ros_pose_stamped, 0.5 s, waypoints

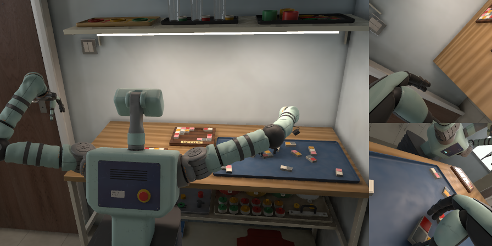R 464 -524 867, 0 0 -100, -36 93 0, 55, tips 12 5 104, 18 73 106, 4 73 105. L 333 418 1092, 0 0 -100, -100 0 0, 81, tips 13 10 103, 18 -89 104, 3 -90 105. Base. Camera -914 -357 1643, 90 15 -41, 14 -99 -3
right_pose: {position: {x: 0.4636, y: -0.5239, z: 0.8671}, orientation: {x: 0.181, y: -0.984, z: -0.002, w: 0.000}}
right_gripper: {position: 0.0551}
right_thumb: {thumb_x: 0.0125, thumb_y: 0.0055, thumb_z: 0.1043}
right_index: {index_x: 0.0177, index_y: 0.0730, index_z: 0.1056}
right_middle: {middle_x: 0.0037, middle_y: 0.0734, middle_z: 0.1054}
left_pose: {position: {x: 0.3334, y: 0.4182, z: 1.0924}, orientation: {x: 0.708, y: -0.707, z: 0.000, w: 0.003}}
left_gripper: {position: 0.0806}
left_thumb: {thumb_x: 0.0127, thumb_y: 0.0103, thumb_z: 0.1033}
left_index: {index_x: 0.0178, index_y: -0.0890, index_z: 0.1043}
left_middle: {middle_x: 0.0035, middle_y: -0.0895, middle_z: 0.1052}
base: {forward: 0.0000, left: 0.0000, turn_left: 0.000}

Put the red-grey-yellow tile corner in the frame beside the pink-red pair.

right_pose: {position: {x: 0.4639, y: -0.5243, z: 0.8589}, orientation: {x: 0.183, y: -0.983, z: -0.001, w: 0.000}}
right_gripper: {position: 0.0489}
right_thumb: {thumb_x: 0.0125, thumb_y: 0.0105, thumb_z: 0.1043}
right_index: {index_x: 0.0177, index_y: 0.0705, index_z: 0.1056}
right_middle: {middle_x: 0.0037, middle_y: 0.0694, middle_z: 0.1054}
left_pose: {position: {x: 0.3335, y: 0.4180, z: 1.0925}, orientation: {x: 0.708, y: -0.707, z: 0.000, w: 0.003}}
